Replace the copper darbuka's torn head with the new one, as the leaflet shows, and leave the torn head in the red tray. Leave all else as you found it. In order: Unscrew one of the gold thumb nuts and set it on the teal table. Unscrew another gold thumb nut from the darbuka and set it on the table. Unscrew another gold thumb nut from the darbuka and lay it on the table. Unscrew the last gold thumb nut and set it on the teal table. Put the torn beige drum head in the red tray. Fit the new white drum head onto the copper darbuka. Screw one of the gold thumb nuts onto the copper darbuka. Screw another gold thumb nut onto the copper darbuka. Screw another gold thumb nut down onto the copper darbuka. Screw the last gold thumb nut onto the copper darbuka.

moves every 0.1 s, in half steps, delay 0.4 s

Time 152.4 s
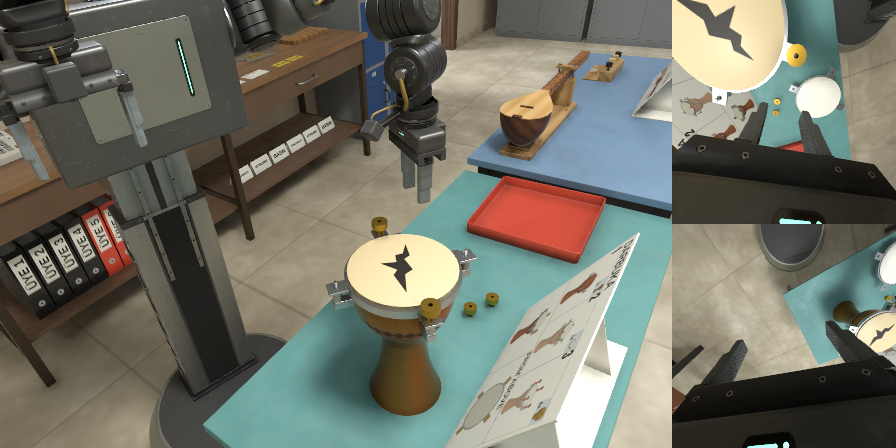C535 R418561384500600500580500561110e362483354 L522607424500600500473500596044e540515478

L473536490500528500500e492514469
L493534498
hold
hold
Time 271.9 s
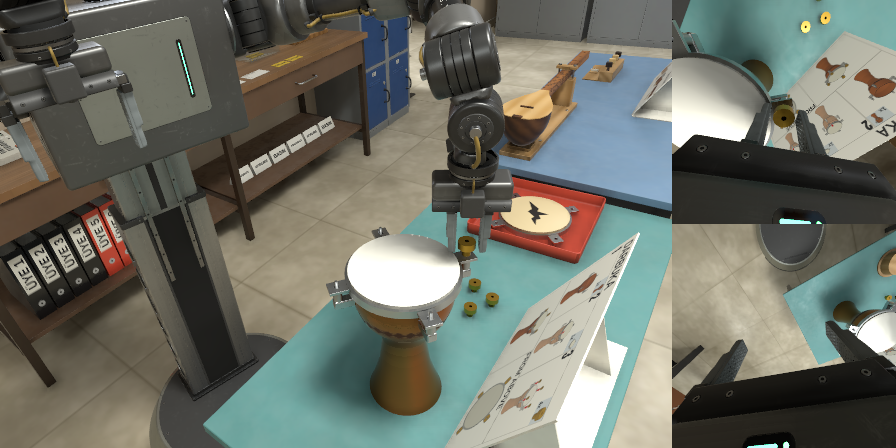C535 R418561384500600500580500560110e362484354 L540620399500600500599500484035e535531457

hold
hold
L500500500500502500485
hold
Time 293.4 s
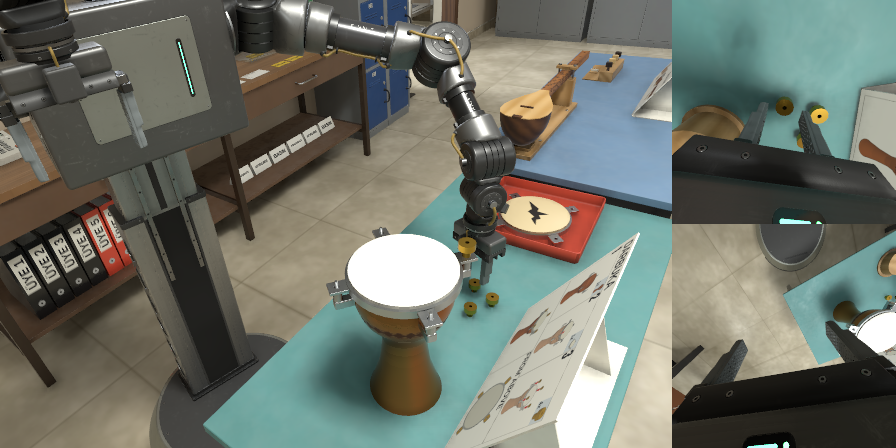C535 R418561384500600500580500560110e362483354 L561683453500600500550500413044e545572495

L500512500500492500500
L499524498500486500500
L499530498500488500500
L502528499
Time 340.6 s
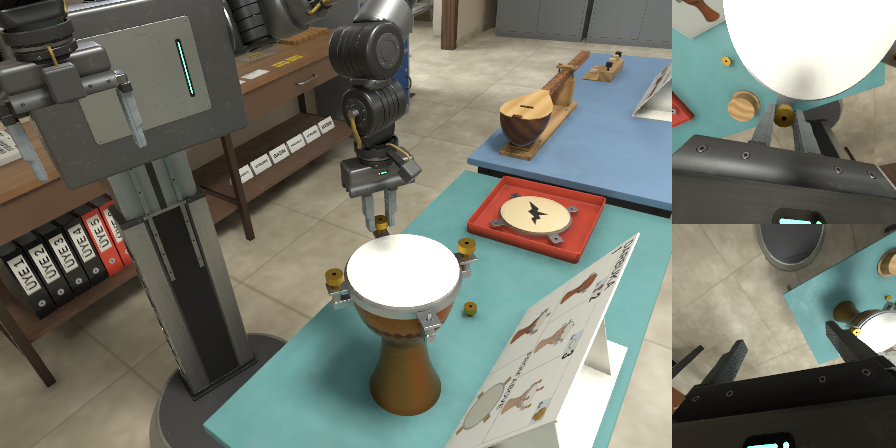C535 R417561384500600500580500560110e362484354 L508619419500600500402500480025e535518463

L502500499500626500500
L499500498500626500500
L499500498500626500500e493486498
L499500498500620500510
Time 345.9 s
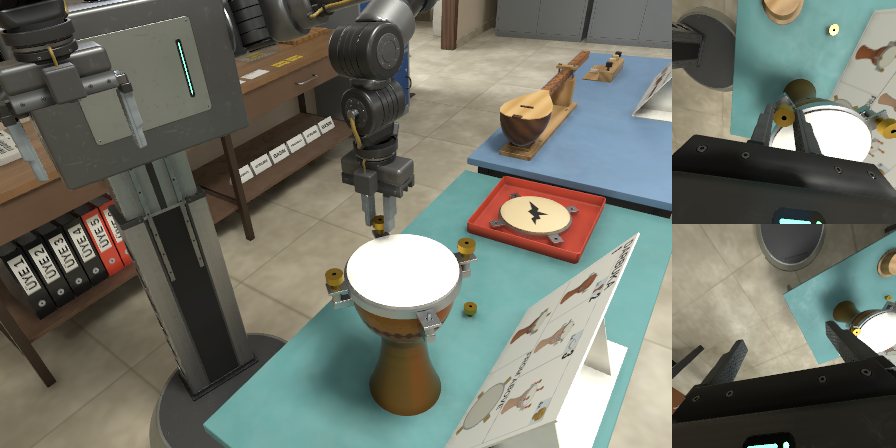C535 R417561384500600500580500560110e362484354 L508619419500600500582500442027e538524465

L502500499500626500500e493486498
L500500497500626500500
L500500497500628500500
L500500497500626500500
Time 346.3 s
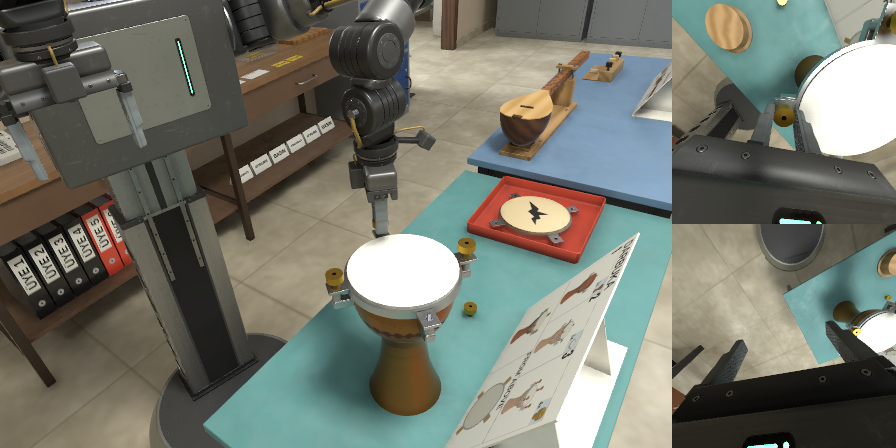C535 R417561384500600500580500560110e362484354 L508619419500600500496500400027e537522464

L499500498500626500500e494486495
L499500498499626498500
L500500497500628500500
L499500498500626500500
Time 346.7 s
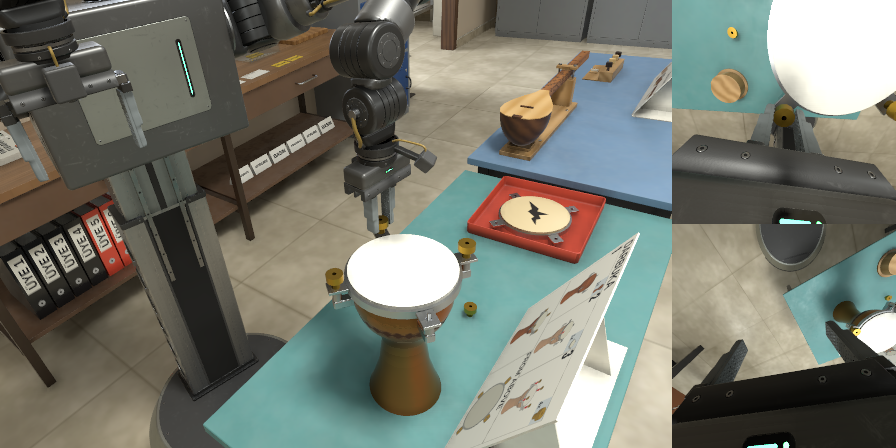C535 R417561384500600500580500561110e362484354 L508619419500600500420500440027e536520464

L499500498500626500500e502506499
L499500498500626500500
L500500497500626500500
L500500497500626500500
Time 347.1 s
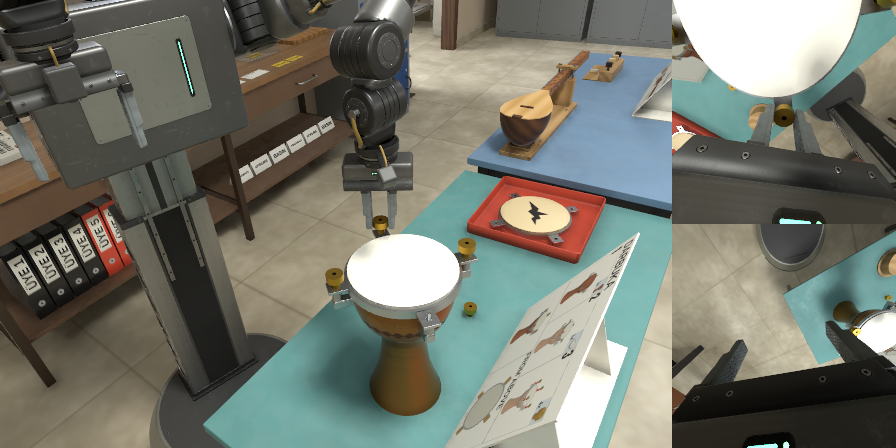C535 R418561384500600500580500560110e362484354 L508619419500600500403500524027e535518463

L500500497500626500500e493486498
L499500498500626500500
L499500498500600500510
L499500498500554500508
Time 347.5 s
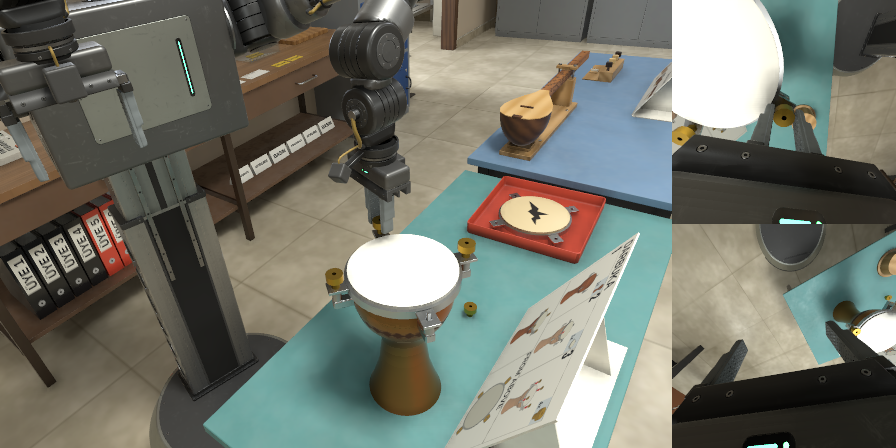C535 R418561384500600500580500560110e362484354 L508619419500600500457500590027e535518463

hold
hold
L500500500500472500500
L500500500500426500500
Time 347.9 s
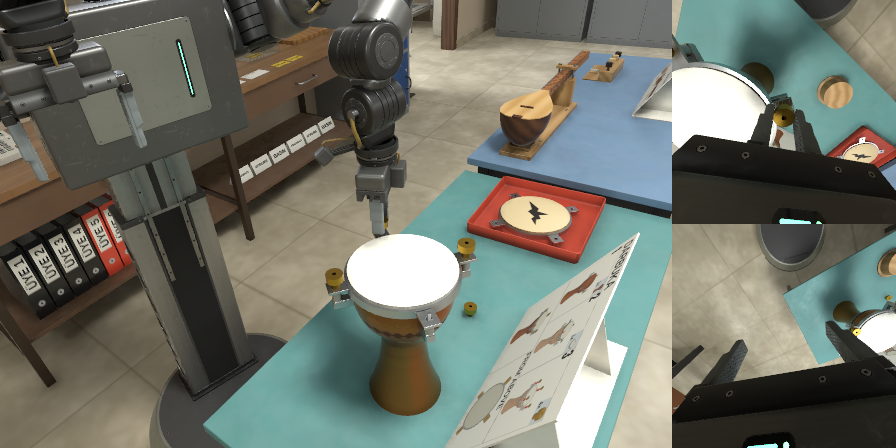C535 R417561384500600500580500560110e362484354 L508619419500600500531500595028e534516462

L501500502500390500500e505508504
L500500500500376500500
L500500500500374500500
L500500500500374500500e506510505
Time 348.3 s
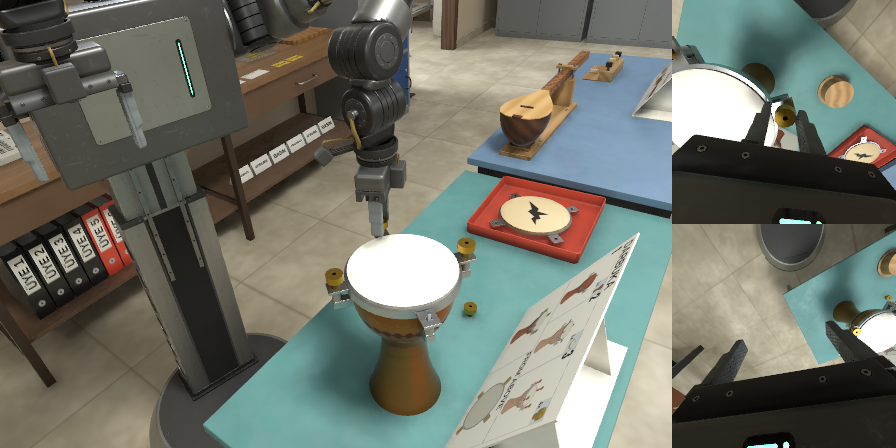C535 R417561384500600500580500560110e362484354 L508619419500600500521500598035e534516462

L500500500500374500500
L498500501500374500500
L498500501500372500500e505510504
L500500500499374498500
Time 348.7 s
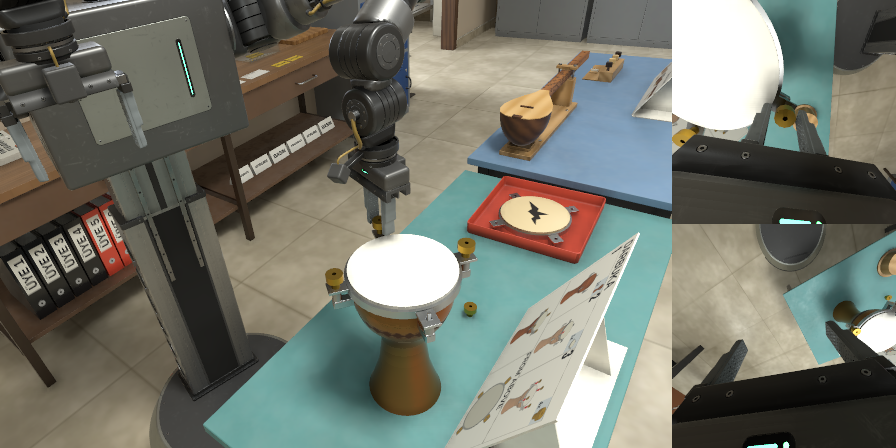C535 R417561384500600500580500560110e362484354 L508619419500600500440500580035e535518463

L500500500499374498500
L500500500500374500500e504510502
L500500500500376500500
L500500500500374500500
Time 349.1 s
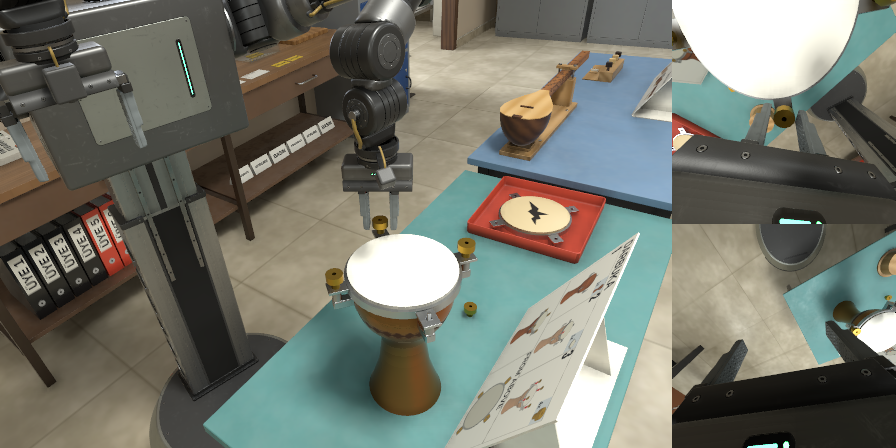C535 R417561384500600500580500560110e362484354 L508620419500600500401499515035e536520464

L498500501500374500500e504510502
L500500500500374500500
L500500500500374500500
L500500500500374500500e504508502
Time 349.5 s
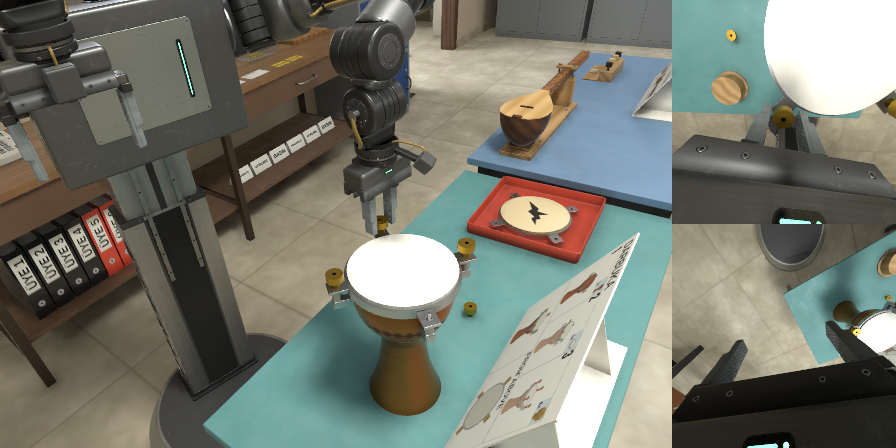C535 R418561384500600500580500560110e362484354 L508619419500600500434500425035e537522464

L500500500500376500500
L500500500500376500500
L498500501500374500500e504510502
L498500501500372500500
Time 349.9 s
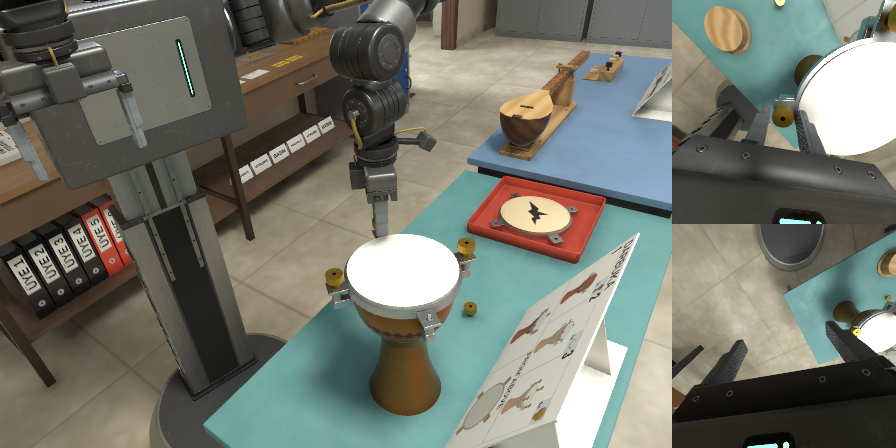C535 R417561384500600500580500560110e362484354 L508620419500600500516500401035e538525465

L500500500500372500500e500500500
L500500500500374500500e496486498
L500498500500402500500
L498498501500448500500
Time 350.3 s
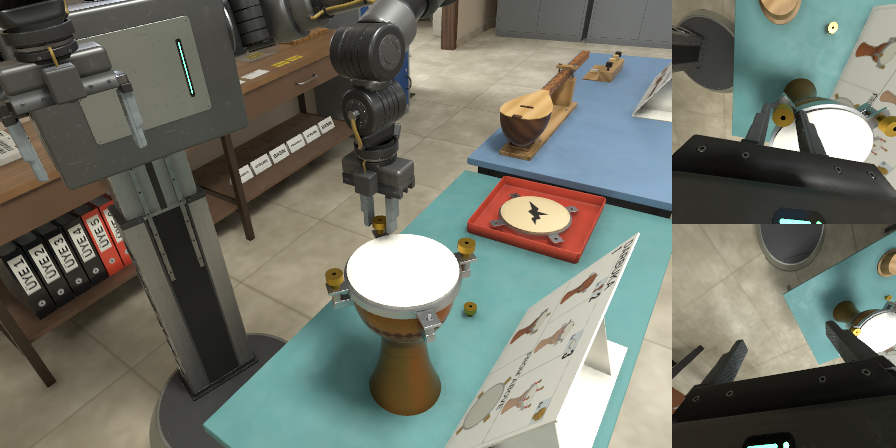C535 R418561384500600500580500560110e362484354 L508620419500600500586500450035e539527465

hold
L500500500
hold
L500500500500500500485
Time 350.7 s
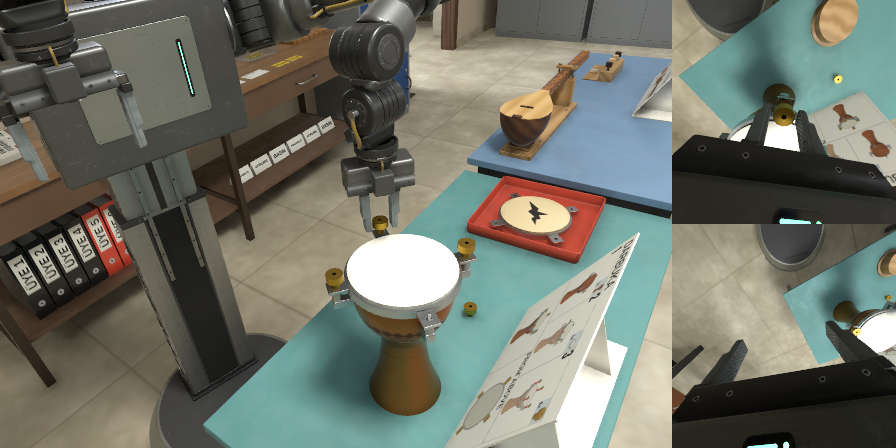C535 R418561384500600500580500560110e362484354 L508619419501600500598499519035e538526465

hold
hold
L500500500
L500500500500508500500
L500500500500548500500e497490500
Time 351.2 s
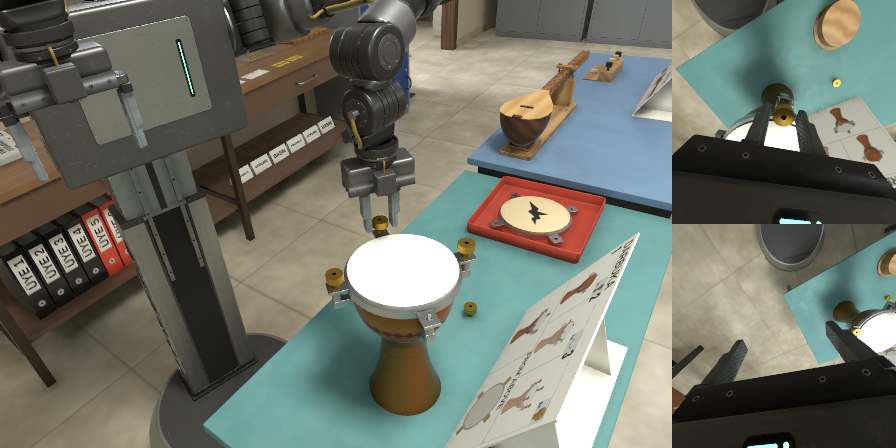C535 R418561384500600500580500560110e362484354 L508619419500600500597500525035e538526465

L500500500500594500500
L500500500500620500500
L500500500500626500500e496490498
L500500500500626500500
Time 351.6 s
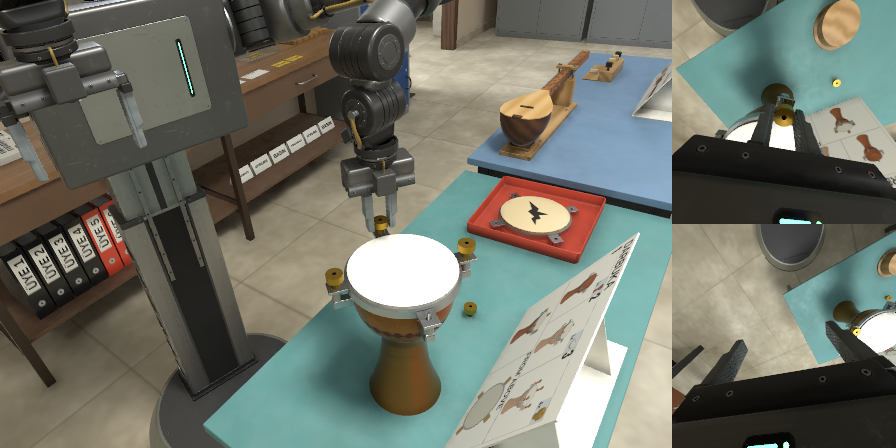C535 R417561384500600500580500560110e362484354 L508619419500600500597499524027e538526465

L502500499500626500500
L502500499500626500500e495488496
L502500499500626500500
L502500499500626500500
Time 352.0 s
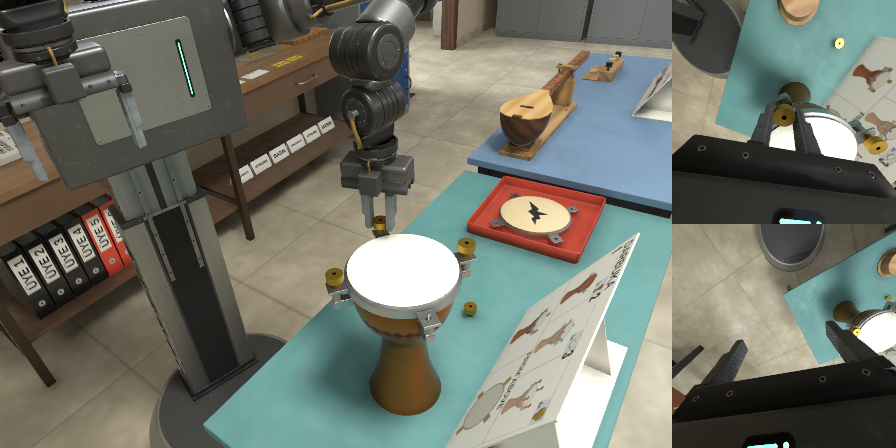C535 R417561384500600500580500560110e362484354 L508620419500600500587500451027e538524465

L502500499500628500500e492486496
L500500497500626500500
L500500497499626498500
L500500497499626498500
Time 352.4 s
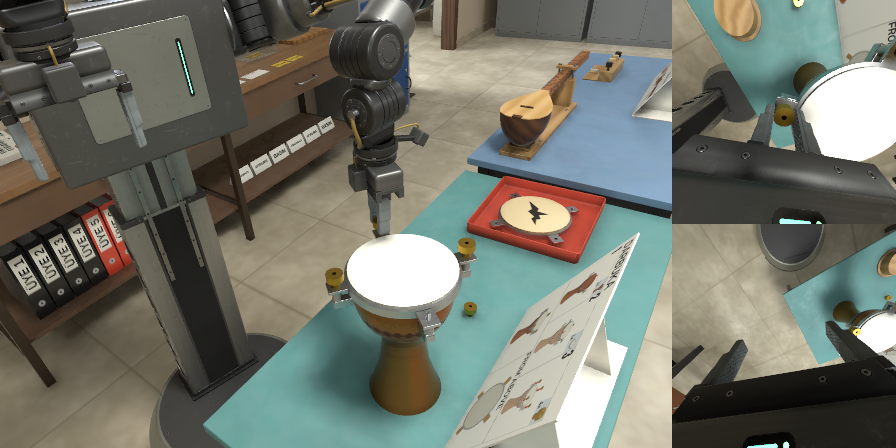C535 R417561384500600500580500560110e362484354 L508620419500600500519500402027e537522464

L499500496500626500500e494486495
L499500496500628500500
L499500496500626500500
L499500496500628500500e503504500
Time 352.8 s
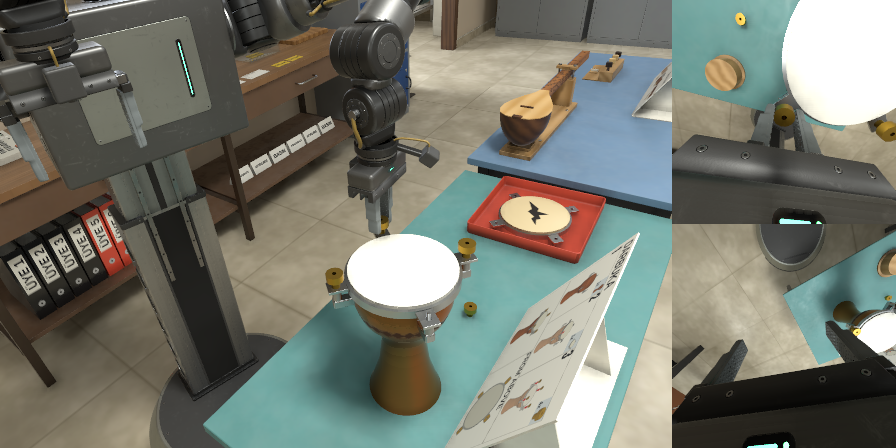C535 R417561384500600500580500561110e362484354 L508620419500600500435500424027e536520464

L499500496500626500500
L500500497498626501500
L500500497498626501500
L500500497498628501500
